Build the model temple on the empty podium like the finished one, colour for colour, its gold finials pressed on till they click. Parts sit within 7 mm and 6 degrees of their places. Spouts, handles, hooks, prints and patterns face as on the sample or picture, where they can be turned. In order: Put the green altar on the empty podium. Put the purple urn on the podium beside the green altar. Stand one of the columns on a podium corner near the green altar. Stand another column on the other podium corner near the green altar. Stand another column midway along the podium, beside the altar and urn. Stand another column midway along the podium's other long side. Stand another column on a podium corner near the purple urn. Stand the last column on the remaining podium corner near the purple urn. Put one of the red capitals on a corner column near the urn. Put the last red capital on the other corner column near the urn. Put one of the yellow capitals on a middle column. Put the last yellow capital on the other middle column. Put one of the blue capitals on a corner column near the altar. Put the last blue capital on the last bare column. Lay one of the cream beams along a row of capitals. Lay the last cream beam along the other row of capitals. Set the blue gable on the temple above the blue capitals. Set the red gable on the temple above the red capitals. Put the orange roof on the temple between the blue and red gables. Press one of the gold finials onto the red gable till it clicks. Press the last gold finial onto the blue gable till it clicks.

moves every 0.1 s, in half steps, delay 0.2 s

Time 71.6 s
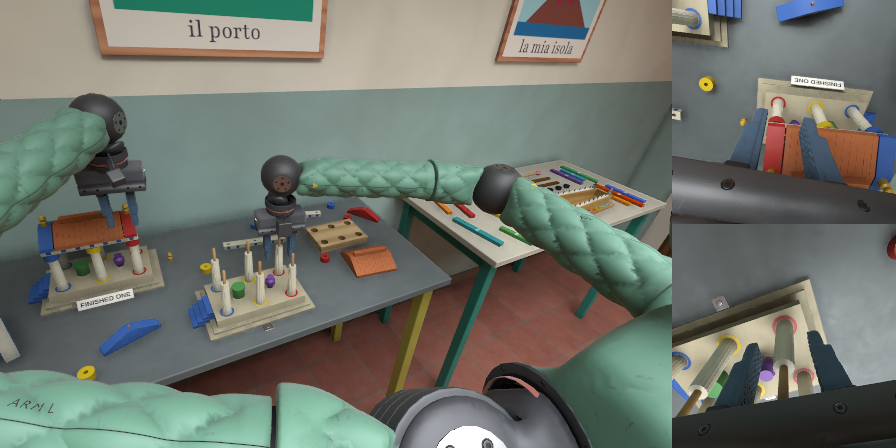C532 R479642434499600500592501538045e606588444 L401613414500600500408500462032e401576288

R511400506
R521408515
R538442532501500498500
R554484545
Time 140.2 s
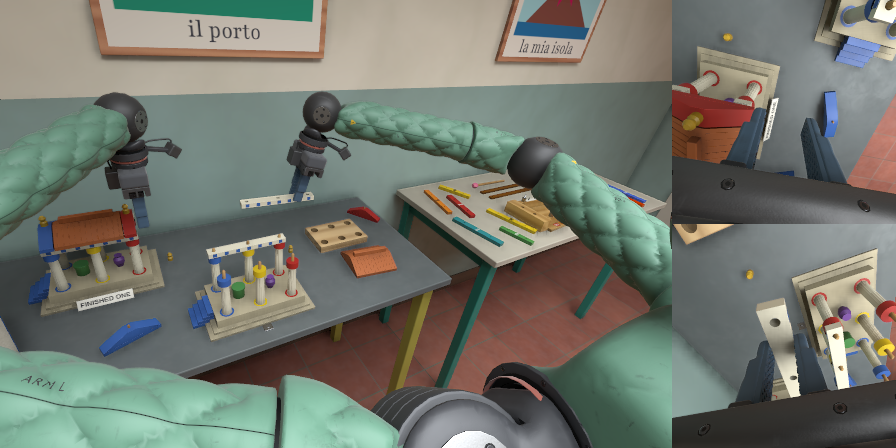C532 R486611453476597490540500408020e625572448 L409613418500600500549500413036e401572292

R494454401499494502500
R493466396
R492494397500496500500e469490490
R493526406500494500500
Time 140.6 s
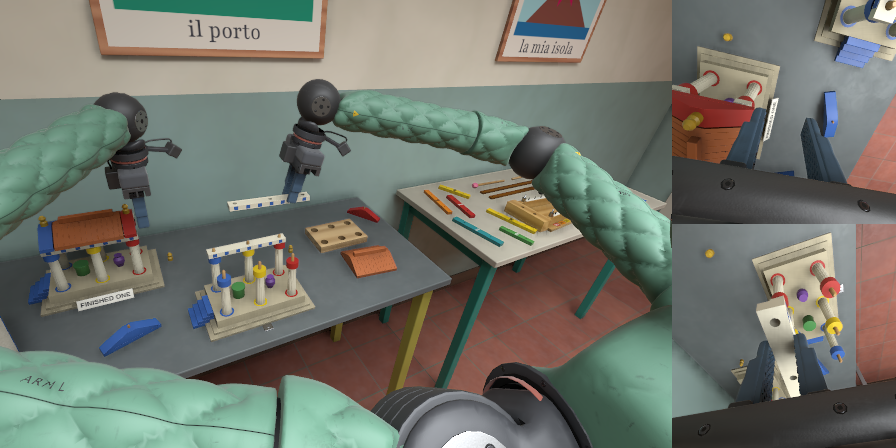C532 R484601432476597489543500410020e623566447 L409613418500600500549500413036e401572292

R496558424
R498584449497496500500
R500582474497496500500
R503562490500494500500
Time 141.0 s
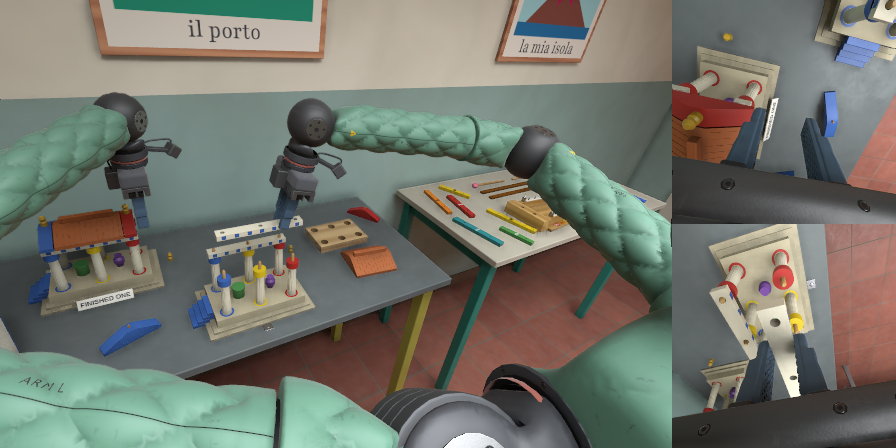C532 R482609414477597489546500411020e618565446 L409613418500600500549500413036e401572292

R504536495
hold
hold
R501496498
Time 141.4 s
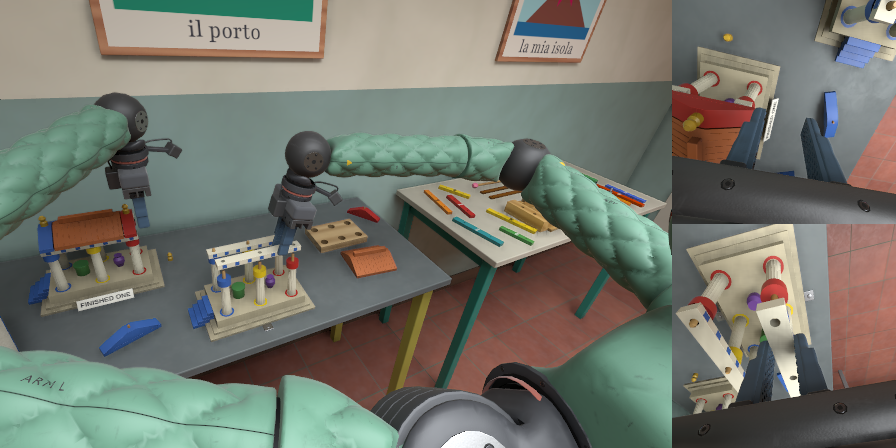C532 R482622412478597487549500413020e618573447 L409613418500600500549500413036e401572292

hold
hold
R503504500
R503512500
R503514500
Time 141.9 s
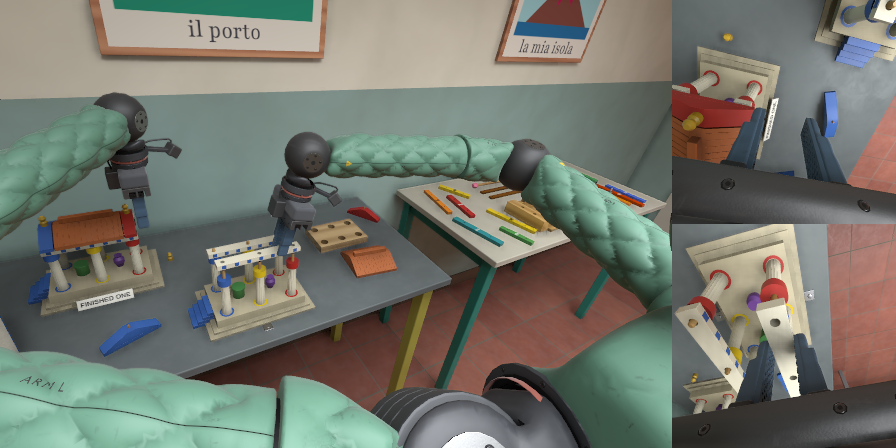C532 R482622412478597487549500413020e617574447 L409613418500600500549500413036e401572292

R503512500
R503514497
R503518497
R501516498
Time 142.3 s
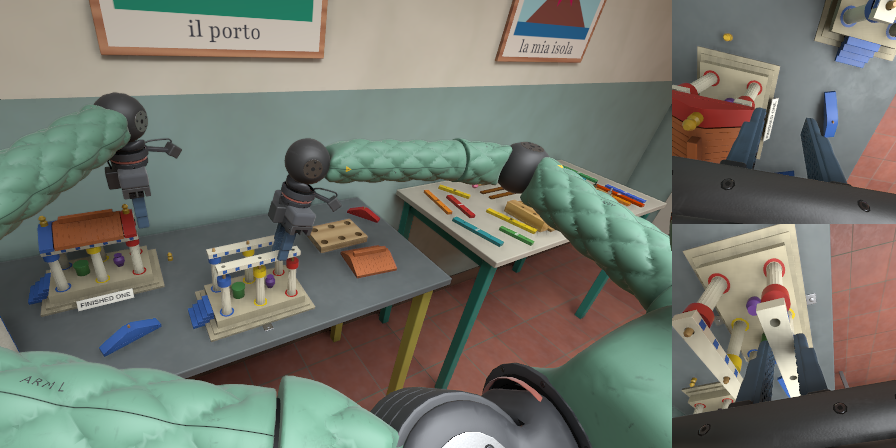C532 R482625413478597487549500413020e618575447 L409613418500600500549500413036e401572292

R503512500
R503504500
hold
hold
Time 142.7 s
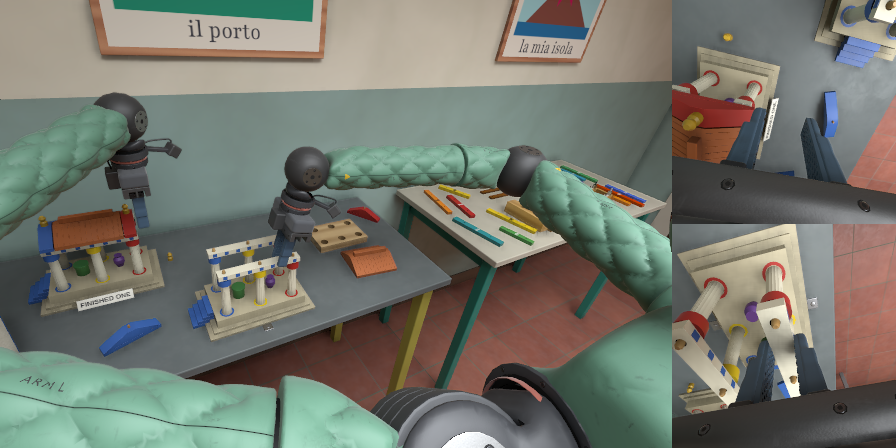C532 R482629412478597487549500413020e618578447 L409613418500600500549500413036e401572292

hold
R501496498500500500515 L503496500500500500505
hold
hold
hold
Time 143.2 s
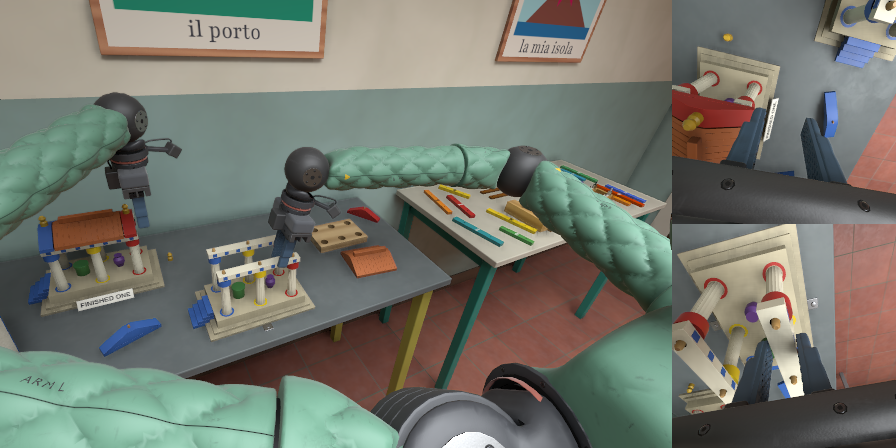C532 R482629412478597487549500413034e618578447 L409613418500600500549500413036e401572292

R504488498 L502494491500496500500
R507472498501502498500 L502492478500492500500
R521452499503502497500 L502506460502488501500e499510473
R547438497504500495500 L503532440502486501500e498528452
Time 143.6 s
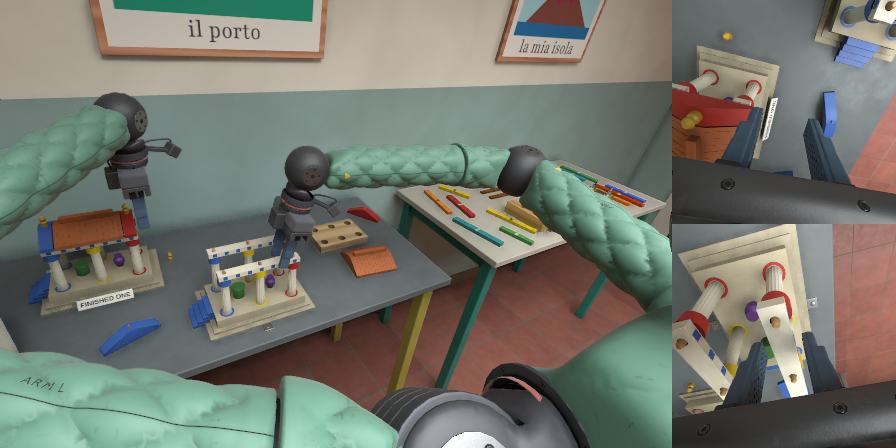C532 R482628413478597487549500413035e618577447 L409613417501600500550500414041e401572292

R575440497504498493500 L506556427500484500500
R595452498504500493500 L506572421498484499500
R604470500504500493500 L503578424500486500500
R609482500504500493500e576478509 L502580426500486500500
